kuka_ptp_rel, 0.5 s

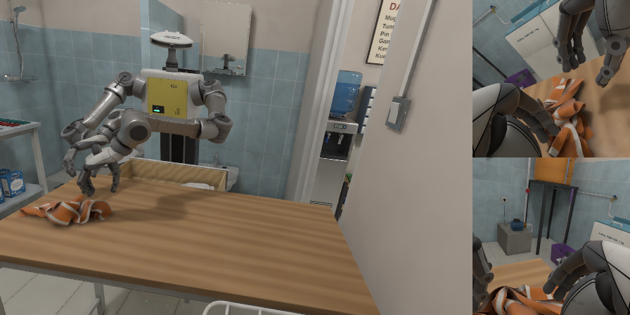R joints 49 24 -55 106 -3 -105 116, 700 -76 932, 49 16 -86, 63 -74 22, 43, tips 14 21 134, 25 80 135, 7 80 135, -11 81 132. L joints 68 31 -52 76 80 -64 -16, 760 29 917, 0 0 -100, -40 92 0, 45, tips 14 -21 134, 25 -81 135, 7 -82 135, -11 -82 131. Torso joints 685. Base. Camera 1429 492 1322, -94 -7 -34, -11 99 10

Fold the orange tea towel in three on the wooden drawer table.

R: PTP_REL {A1 -2.46, A2 -7.02, A3 2.43, A4 -5.73, A5 -8.59, A6 -6.04, A7 13.91}
R: GRIP(42.9)
L: GRIP(44.4)
